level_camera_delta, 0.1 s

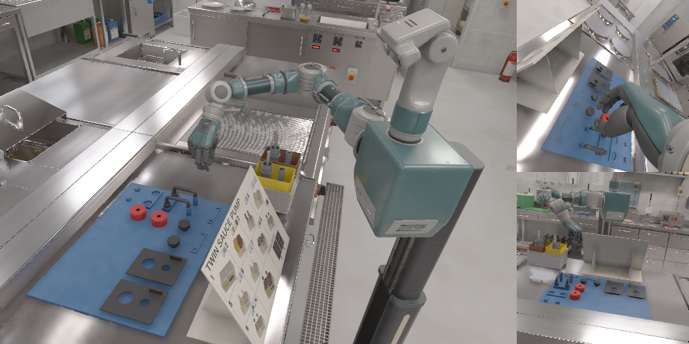R -107 662 990, 1 100 -1, -35 0 -94, 17, tips 15 31 124, 23 63 125, 6 63 125, -10 40 66, -22 39 60. Base. Camera 892, 5 57 82, 100 -8 0

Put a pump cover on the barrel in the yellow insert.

R475513450500497501501t500500500i500500500m500499500r500500500l501500500 B500500500
